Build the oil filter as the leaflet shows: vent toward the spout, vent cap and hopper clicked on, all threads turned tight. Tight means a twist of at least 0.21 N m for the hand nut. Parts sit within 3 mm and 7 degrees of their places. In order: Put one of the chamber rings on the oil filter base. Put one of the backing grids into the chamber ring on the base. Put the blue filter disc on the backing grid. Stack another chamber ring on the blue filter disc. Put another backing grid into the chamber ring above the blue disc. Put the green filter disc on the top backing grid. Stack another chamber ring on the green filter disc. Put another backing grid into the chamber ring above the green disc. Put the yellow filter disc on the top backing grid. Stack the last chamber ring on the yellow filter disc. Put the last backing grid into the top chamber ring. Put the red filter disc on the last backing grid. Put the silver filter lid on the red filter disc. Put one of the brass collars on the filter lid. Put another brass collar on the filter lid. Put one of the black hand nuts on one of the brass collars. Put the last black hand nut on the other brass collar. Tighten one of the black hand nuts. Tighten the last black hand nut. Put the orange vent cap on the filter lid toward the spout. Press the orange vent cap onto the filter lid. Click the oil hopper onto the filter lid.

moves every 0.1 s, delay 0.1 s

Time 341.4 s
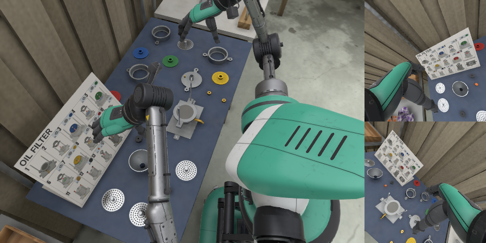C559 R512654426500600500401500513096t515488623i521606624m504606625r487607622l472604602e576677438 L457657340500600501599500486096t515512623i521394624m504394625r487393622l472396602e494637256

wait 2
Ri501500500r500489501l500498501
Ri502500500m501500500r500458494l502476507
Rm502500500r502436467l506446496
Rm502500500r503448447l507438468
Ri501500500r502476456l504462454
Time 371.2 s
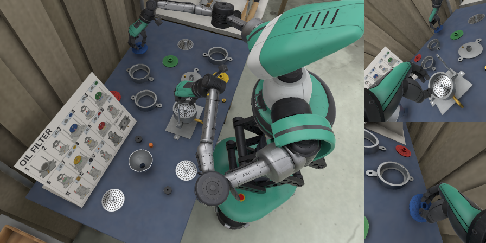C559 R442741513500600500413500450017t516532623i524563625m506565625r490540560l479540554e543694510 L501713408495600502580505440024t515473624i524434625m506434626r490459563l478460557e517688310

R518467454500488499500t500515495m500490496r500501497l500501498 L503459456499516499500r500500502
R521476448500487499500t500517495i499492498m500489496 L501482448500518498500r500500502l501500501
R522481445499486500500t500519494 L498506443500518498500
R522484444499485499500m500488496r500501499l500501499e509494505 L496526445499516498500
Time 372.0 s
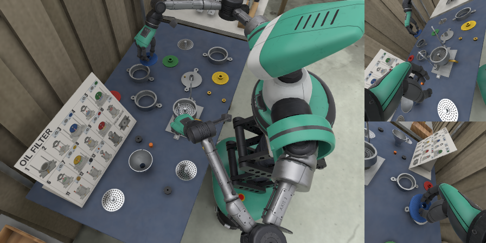C559 R460720470500600501438501422016t516532624i524562625m507565625r490542556l478542551e552688516 L500717367498600502546502411024t515473624i524434625m506434626r490460566l479461559e549690275

R527476449499485499500 L498549463500510499500
R528477449499485499500 L500548470499508499500
R530479450499485500500 L501544478499506499500
R532482451499484499500e488497494 L502534488499504500500
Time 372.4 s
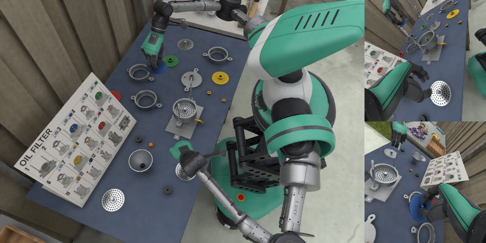C559 R472710449500600501457501410016t516532624i523562624m507564625r490542556l478542551e549687514 L499738353500600501534501406024t515473624i524434625m506434626r490460566l479461560e563691269

R534485451499484499500 L501524496
R535490451499485499500 L501512500
R536498451499485500500
R535511454500485500500 L500500500500500500500
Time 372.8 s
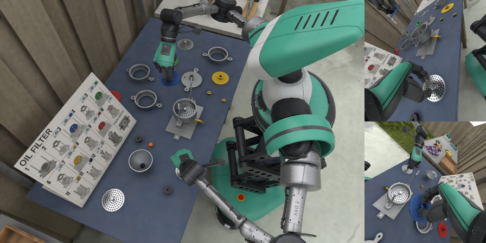C559 R487705428500600500478500402016t516532624i523562624m507564625r490542556l478542551e543687511 L500747351500600500531500405024t515473624i524434625m506434626r490460566l479461560e565693269

R532525460500487500500 Le499496500
R524537471499490499500
R515543483499494499500
R507538492
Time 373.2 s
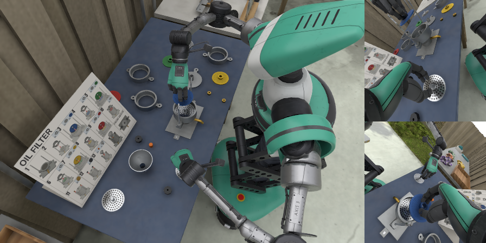C559 R500717413500600500496501400016t516532624i523562624m507564625r490542556l478542551e539691507 L500747351500600500531500405024t515473624i524434625m506434626r490460566l479461560e565692269

R503527497500499500500 L500499500
R501513500
R500504500t498512496i500496499m499491496r499501499
hold
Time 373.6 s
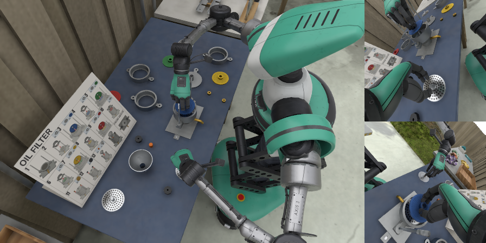C559 R501727412500600500497500400016t516532624i523562624m507564625r490542556l478542551e540696507 L500747351500600500531500405024t515473624i524434625m506434626r490460566l479461560e565692269

hold
R501505502499500502500
R502510503499500504500
R502512502
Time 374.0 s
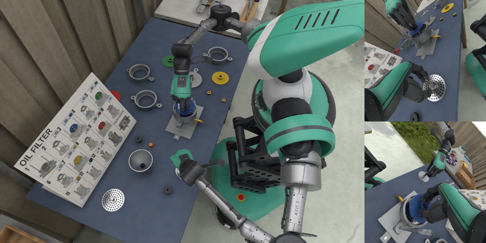C559 R501728412499600500497500400017t515531624i524562625m506564625r490543555l478542551e541696507 L500747351500600500531500405024t515473624i524434625m506434626r490460566l479461560e565692269

R501512501500500502500e504499503
R500512500
R500512501
R500512501
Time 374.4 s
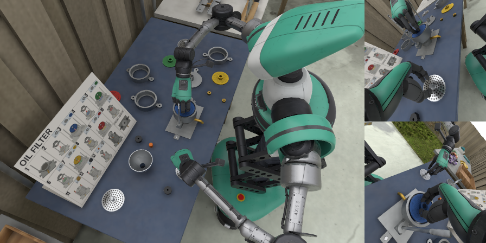C559 R501734412496600499497499400017t515531624i524562625m506564625r490543555l478542551e543696509 L500747351500600500531500405024t515473624i524434625m506434626r490460566l479461560e565692269

R500510500
R500506500
hold
hold
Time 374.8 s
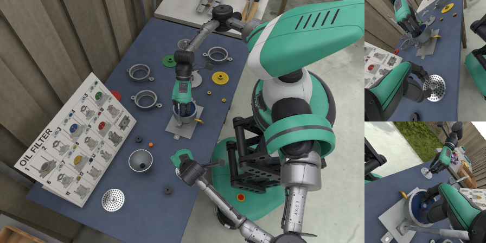C559 R501737412496600499497499400017t515531624i524562625m506564625r490543555l478542551e544698509 L500747351500600500531500405024t515473624i524434625m506434626r490460566l479461560e565692269

Rt500510497i499497499m500493497
R500499500t500503499i500499500m500498499
Rt500499500i500501500m500501500
Rt500499500i500501500m500501500
R501498500t500498500i500502500m500502500
R501496500t500498500i500503500m500502500
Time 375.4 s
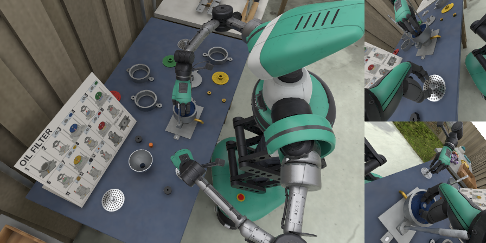C559 R501737412496600499497499400020t515530624i524563625m506566625r490543555l478542551e544698509 L500747351500600500531500405024t515473624i524434625m506434626r490460566l479461560e565692269

R500488500t500494500i500506500m500505500r500499501l500499501
R498478501t500494500i500506500r500499502
R491469508t500495500r500500505l501498505
R482466516500501500500i500503500r500499504l501499504
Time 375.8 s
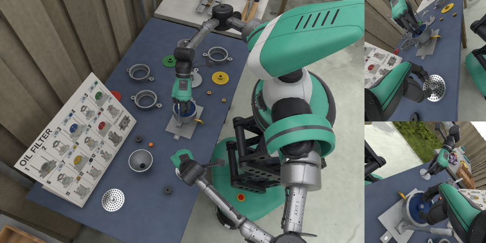C559 R501732413496600499497499400030t515525624i524569625m506570625r490542556l478541551e543696509 L500747351500600500531500405024t515473624i524434625m506434626r490460566l479461560e565692269

R470478528500502499500r500499507l501499506
R460493537
R455504541500502499500r500499505l500499504
R455509541500502499500r500500502
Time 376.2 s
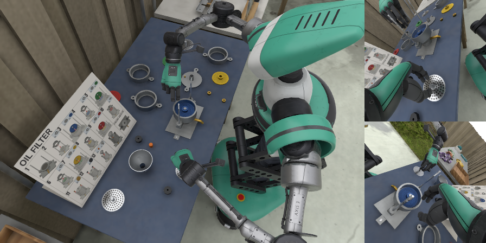C559 R489723424496600499495499400034t515523624i524571625m506571625r490541564l479539558e543693509 L500747351500600500531500405024t515473624i524434625m506434626r490460566l479461560e565692269

R456510541501502499500r500500501e492500495
R456510541501502499500l501500500e488499492
R455510541e485500488
R456511541500502500500
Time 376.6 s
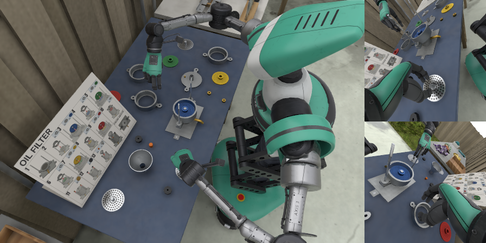C559 R469727441499600500492499400034t515522624i524572625m506571625r490540566l478539560e539694507 L500747351500600500531500405024t515473624i524434625m506434626r490460566l479461560e565692269

R456513540500502500500
R458517538501502499500
R464524532
R473528524501501500500
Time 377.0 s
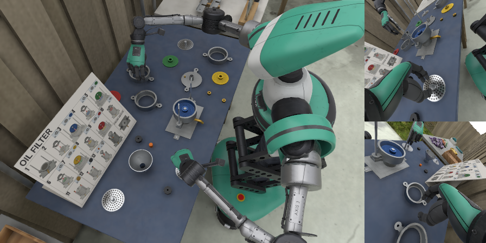C559 R450732458500600499490499401034t515522624i524572625m506571625r490540566l479539559e530694498 L500747351500600500531500405024t515473624i524434625m506434626r490460566l479461560e565692269

R485527514
R494521505
R499512501
hold
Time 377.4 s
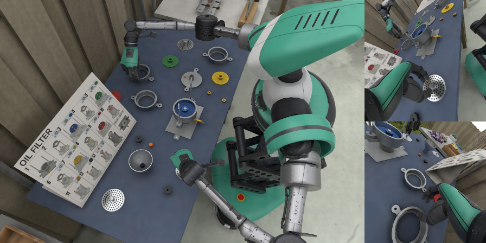C559 R442743465501600499489499401034t515522624i524572625m506571625r490540566l479539559e524696490 L500747351500600500531500405024t515473624i524434625m506434626r490460566l479461560e565692269

hold
hold
R500507501t500504500i500497500m500496500
R500514501500499500500
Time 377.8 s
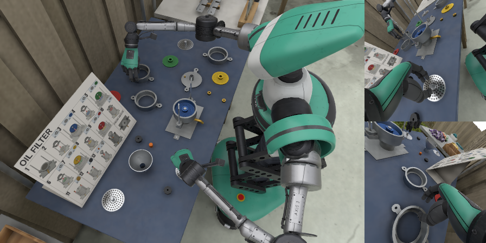C559 R442744465500600500489500401034t515522624i524572625m506571625r490540566l479539559e524696490 L500747351500600500531500405024t515473624i524434625m506434626r490460566l479461560e565692269

R500517500
R500516500i500500501
R501513501t501508499i499497500m500496499r500500499l500500499
R501509500t500499500i500501500m501500500r500500501l500500501
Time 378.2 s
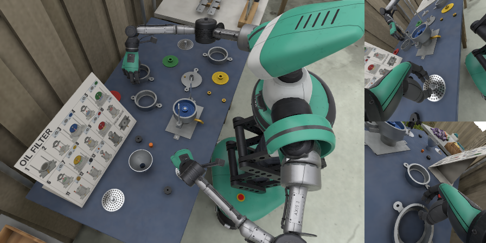C559 R442751465500600500490500401027t515526624i524569625m506568625r490540566l479539559e524699489 L500747351500600500531500405024t515473624i524434625m506434626r490460566l479461560e565692269

R500504500t500507499i500496499m500496499r500500499l500500499
Rt499496501i500500501m500502501r500500501l500500501
hold
hold
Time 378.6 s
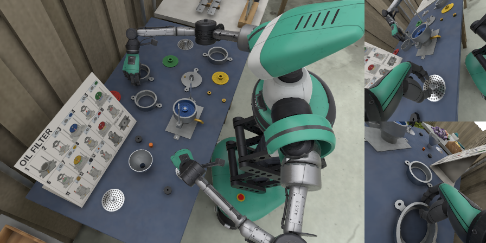C559 R442753466500600500490500401020t515531624i524567625m506565625r490540565l479539559e524699488 L500747351500600500531500405024t515473624i524434625m506434626r490460566l479461560e565692269

Rt500502500i500497500m500497500
Rt500506500i500493500m500495500
Rm500494500
Rt500505500i500493500m500495500
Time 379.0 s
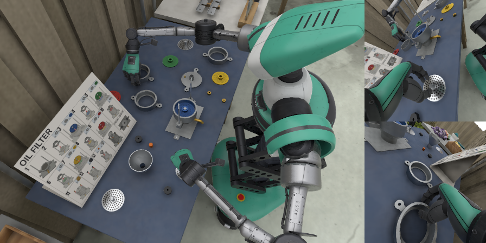C559 R442753466500600500490500401020t515529624i523565626m506564625r490540566l478539560e524699488 L500747351500600500531500405024t515473624i524434625m506434626r490460566l479461560e565692269

Rt500504500i500493499m500494500
Rt500504500i500493500m500494500
Rt500504500i500494500m500494500
Rt500505500i500494500m500494500
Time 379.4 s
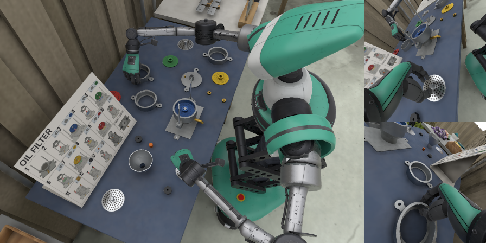C559 R442753466500600500490500401007t515535624i524556626m506557626r490540566l478539560e524699488 L500747351500600500531500405024t515473624i524434625m506434626r490460566l479461560e565692269

Rt500505500i500498499m500495499
Rt501508497i499494497m500496497r500500499l500500499
Rt503525488i496485493m499488492r500500497l501500498
Rt506540476i494480489m498482488l501500497
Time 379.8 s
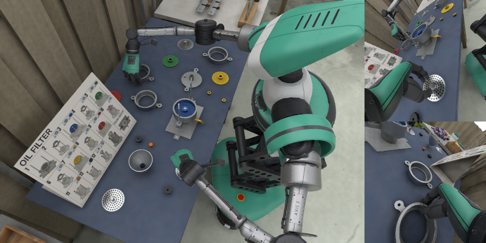C559 R442753465500600500490500401001t515537625i524552626m506553626r490540566l478539560e524699488 L500747351500600500531500405024t515473624i524434625m506434626r490460566l479461560e565692269

R500498500t507545472i494479488m498481488r500500497
R500487499i493478488m498481489r500500497l501500497
R501474498500501500500r500500497e504490510
R506461493501506500500r500500497l501501498e513488522
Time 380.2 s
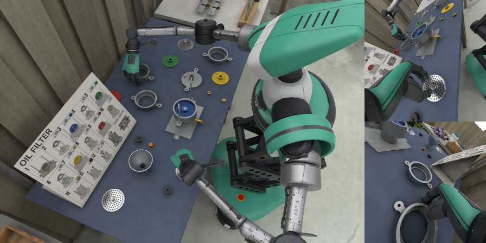C559 R442751465500600500490500401000t515538624i524551625m507552624r490540562l479539557e524699489 L500747351500600500531500405024t515473624i524434625m506434626r490460566l479461560e565692269

R513454485501512500500t508544473r500500497l500500498e522489531
R520453477501519500500
R525457471502524499500r500501497l500500498
R528460467502526499500
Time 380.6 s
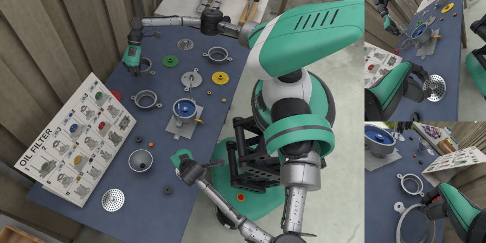C559 R447734460500600501473501404000t514538624i524550625m506552624r490540559l479539554e532694500 L500747351500600500531500405024t515473624i524434625m506434626r490460566l479461560e565692269

R529462465501527499500
R529463465501527499500t508544472r500501499l500501499
R529462465501527498500
R528462466500527498500
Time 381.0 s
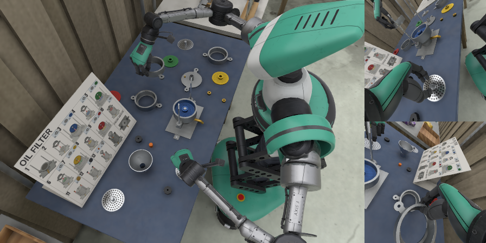C559 R459718446501600503438503422000t514538624i524550626m506552625r490541557l479540552e541689509 L500747351500600500531500405024t515473624i524434625m506434626r490460566l479461560e565692269

R528463466500528498500r499501499l500501499
R528465466501528498500
R528468466501527498500e479481484
R528472465501527498500e476479480
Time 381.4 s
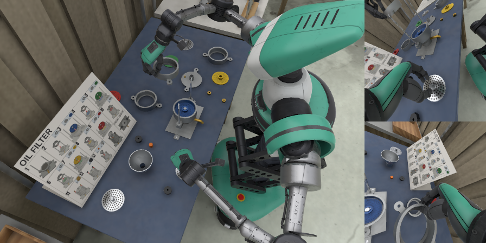C559 R472703431504600503412505453000t514538624i524550626m506552625r490542556l478541551e538683508 L500747351500600500531500405024t515473624i524434625m506434626r490460566l479461560e565692269

R528476466500527497500
R527487468500526497500
R524499471501523497500e477484472
R516510481501515498500e488487484
